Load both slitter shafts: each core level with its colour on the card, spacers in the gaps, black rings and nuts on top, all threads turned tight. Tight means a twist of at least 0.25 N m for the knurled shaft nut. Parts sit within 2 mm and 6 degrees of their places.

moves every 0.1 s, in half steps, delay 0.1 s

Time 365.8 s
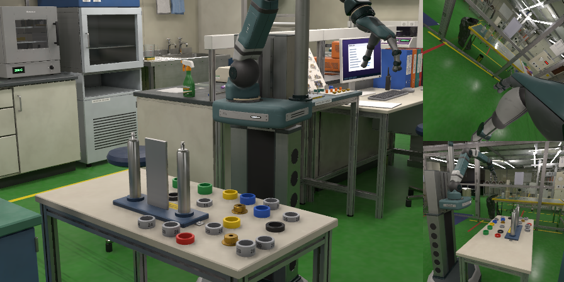C512 R621537654499600500555500417096t515488623i521606624m504606625e553478750

hold
Rm500498500
Ri498500500m500481499
Ri496500500m500456485
Ri495500500m501445462
Rm502459456
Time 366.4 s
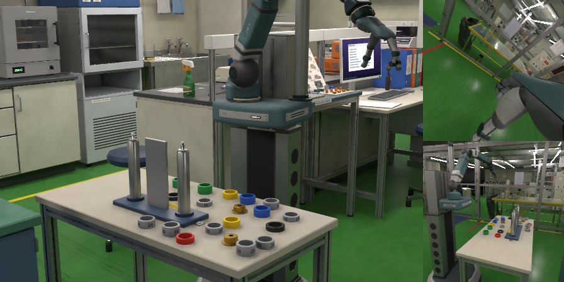C512 R621537654500600500555500417076t515488623i517605624m505553600e553478750

Ri498500500
Rm501496487
Rm501498493
Rt500501500i499499500m500500495
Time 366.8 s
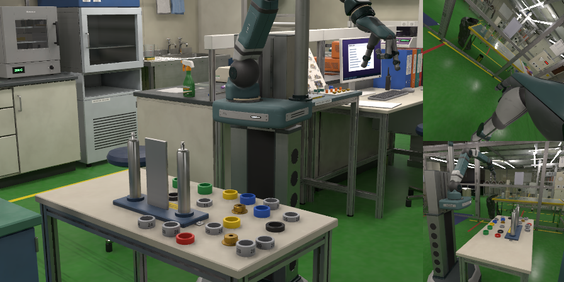C512 R621537654500600500555500417072t515488623i516605624m506544578e553478750

R492504500500502500500t500511501i499489501
R478510500500504500500t500514501
R453522499500508500500t500515501i500486501
R426538498500512500500t500505501i501495501
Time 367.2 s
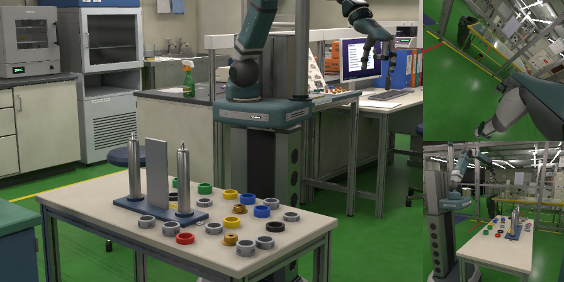C512 R614540654500600500552500414050t515503624i515591625m506544574e551476751

R402550497500516500500t500514501i501484501m500500497
R385558496500520500500t500505500i500497500m500500499
R377562496500522500500t500514499i500488500m500500498
R375562496500522500500t500496499i500503499m500500502
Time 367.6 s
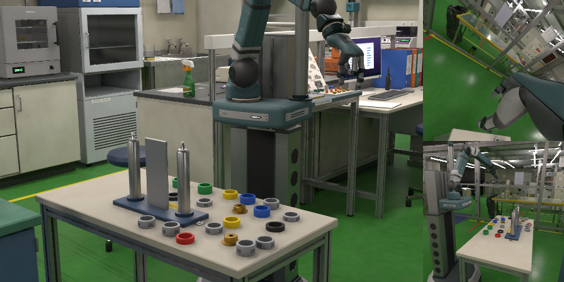C512 R590553654500600500538499408034t515514625i515581626m506544573e544473756

R373562497500524502500i500504499
R373562495500524502500t500493500
R373564495500526502500
R373564495500526500500
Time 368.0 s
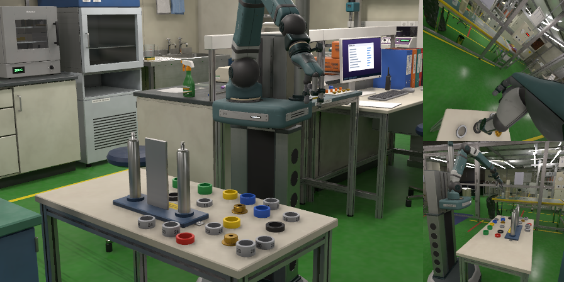C512 R567565653500600500523500403044t515507625i515587625m506544575e538472757

R373562495500526500500
R377560496500526502500
R393552497500522502500
R416540496500516502500
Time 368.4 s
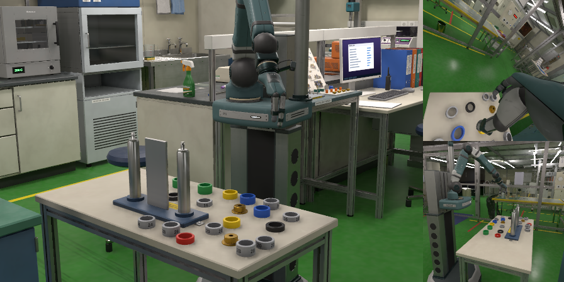C512 R543578653501600500505500400044t515506625i515587625m506544575e534474753

R444524497500510502500
R471510498
R488504500500502500500
hold
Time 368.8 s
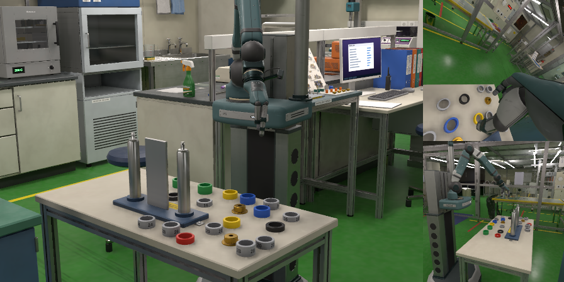C512 R536581652500600500500500400044t515506625i515587625m506544575e532474751

hold
hold
R498500498t500501500i500498500
R489506494500502500500t500511500i500487500
R475512489502504500500t500511500
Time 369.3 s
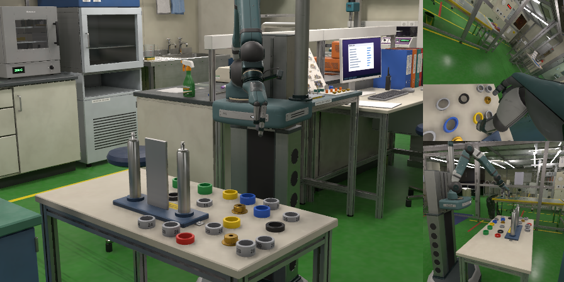C512 R535581652500600500499500400043t515507625i515586625m506544575e532475750

R453524479506510501500t500510500i500488500
R433538470510514500500t500509500i500489500
R411550461512518500500t500508500i500496500
R397556455514520499500t500509500i500496500
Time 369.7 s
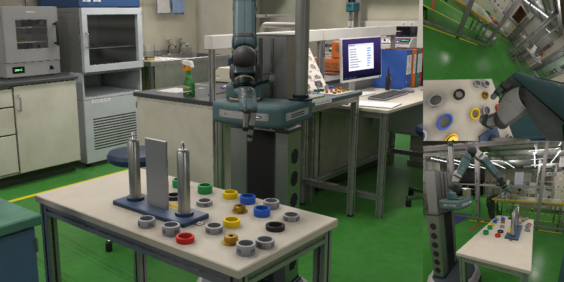C512 R524588647501600506491506401022t515520625i515570625m506544575e527480740

R391558456514520499500t500502499i500496499m500500499
R388560457512518500500t501510497i501486497m500500497
R388562459512518498500t500504499i500497499m500500499
R387562463512518498500t501511498i501493498m500500498
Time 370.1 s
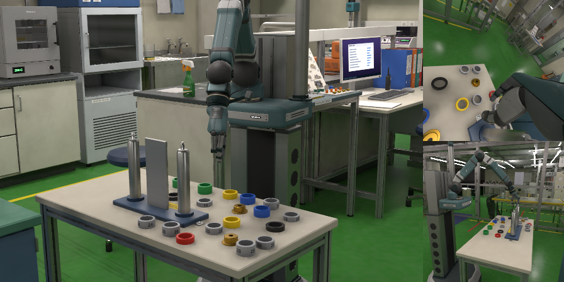C512 R501601638504599516477517404009t516529623i516561624m506544573e517493725

R386562470508518498500t500498501i500503501m500500502
R385564476506518499500t500504499i500495499m500500499
R386564482506518499500t499494502i499506502m500500502
R387566488504518499500
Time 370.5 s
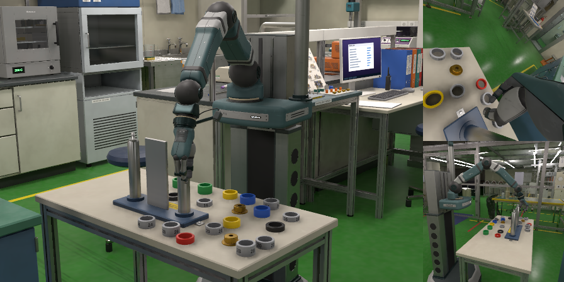C512 R478615632509597523465524409005t516532623i516560624m506544573e505509715

R391564495500516500500
R398560500500516500500t500498500
R419546502500512500500
R441534501498508500500
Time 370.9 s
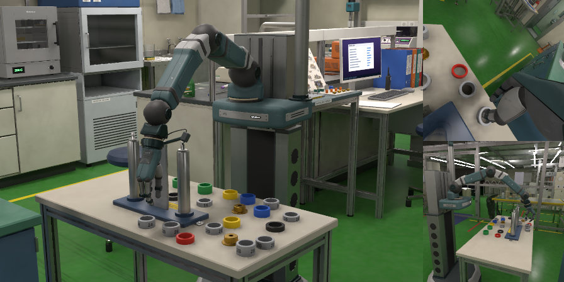C512 R456628631513596524455527415012t515528624i516566625m506544574e494525712

R467518500
R486508503498502500500
R496500501
hold
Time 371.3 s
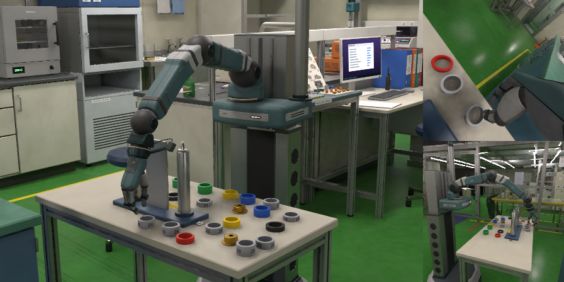C512 R450632631513597523452526416013t515527624i516566625m506544574e492529711

hold
R500500500500500500500
R500504500t500505500i500496500
R502524500
R502544500t500505500i500496500
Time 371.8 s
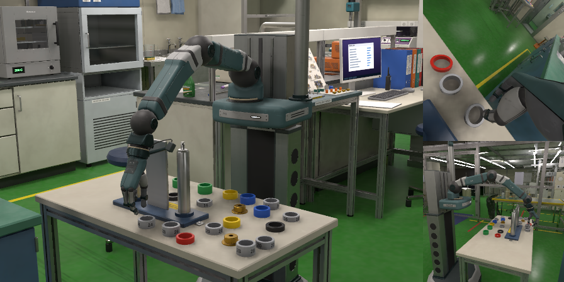C512 R450633631513597522452526416008t515531624i516563625m506544574e491530711

R502550500t500504500i500495500
R502542500t500504500
R500526500t500504500i500495500
R500512500t500504500i501495500
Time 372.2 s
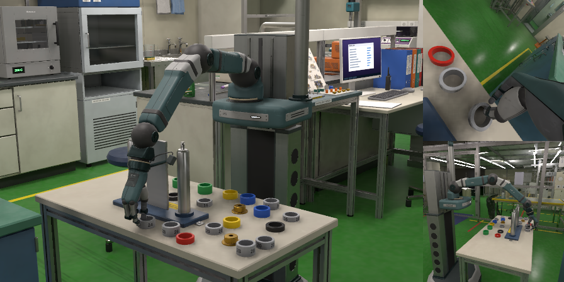C512 R450642631513597523452526416001t515535624i516558626m506544574e491536710

R500504500t500504500i501495500
Rt500502500
Rt500503499i500496499m500500499
Rt501507497i501493497m500500497
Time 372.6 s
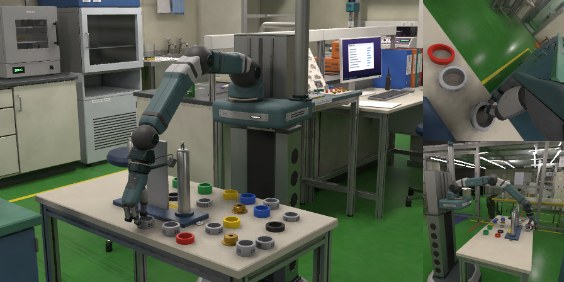C512 R450643631513597522452526416000t515537625i516555626m506544574e491536710

Rt501510496i502491496
R500498500m500500497
R500486500t501509497i501491497m500500497
R498474502m500500497
